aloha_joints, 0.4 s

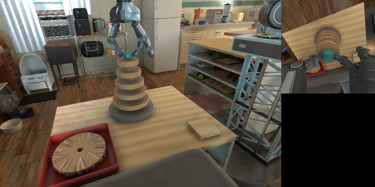R joints 42 41 44 93 -31 60 -143, 751 -143 286, 0 1 -100, -90 43 0, 32, tips 0 -29 175, 30 96 176, 0 26 177, -30 97 176. Torso joints 546. Base. Camera 962 481 431, -34 -82 -46, -91 40 -3
[0.728, 0.709, 0.771, 1.624, -0.546, 1.039, -2.490, 0.21, 0.000, -0.029, 0.175, 0.030, 0.096, 0.176, 0.000, 0.026, 0.177, -0.030, 0.097, 0.176, 0.546, 0.000, 0.000, 0.000]

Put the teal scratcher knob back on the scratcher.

[0.611, 0.650, 0.582, 1.628, -0.407, 0.990, -1.819, 0.11, 0.000, -0.003, 0.165, 0.030, 0.096, 0.176, 0.000, -0.014, 0.158, -0.030, 0.097, 0.176, 0.546, 0.000, 0.000, 0.000]
